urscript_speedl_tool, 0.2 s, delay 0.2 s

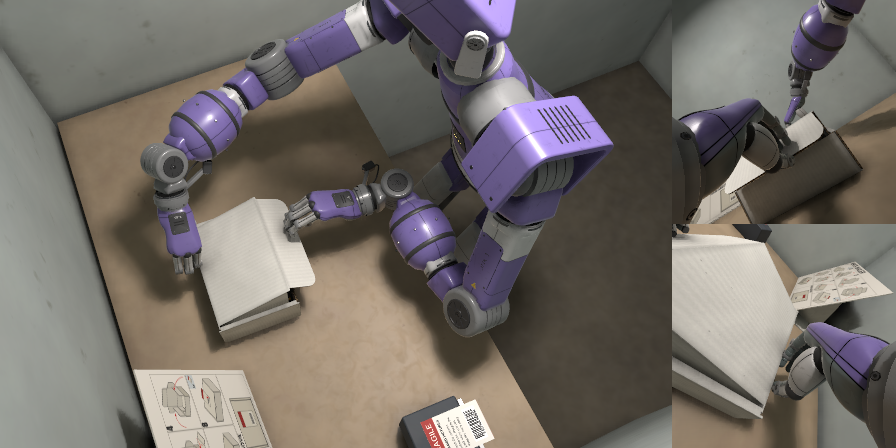R -306 1214 528, -16 98 -6, 34 0 -94, 24, tips 15 27 125, 21 66 125, 4 66 125, -13 67 122. L -89 1185 588, -73 63 -25, 60 77 21, 14, tips 15 -31 125, 21 -61 125, 4 -61 125, -12 -61 121. Base. Camera 2092, 0 90 44, 100 0 0

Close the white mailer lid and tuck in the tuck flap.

speedl(in_tool([0.000, 0.000, 0.000, 0.00, 0.00, 0.00]), a=5) # right
rq_move(190) # right
set_thumb([0.000, 0.000, 0.000]) # right
set_index([0.000, 0.000, 0.000]) # right
set_middle([0.000, 0.000, 0.000]) # right
set_ring([0.000, 0.000, 0.000]) # right
speedl(in_tool([-0.001, -0.029, 0.010, 0.30, -0.01, 0.00]), a=5) # left
rq_move(226) # left
set_thumb([0.004, -0.006, -0.002]) # left
set_index([0.000, 0.000, 0.000]) # left
set_middle([-0.003, -0.004, 0.005]) # left
set_ring([0.000, 0.000, 0.000]) # left
set_base([0.000, 0.000, 0.00])
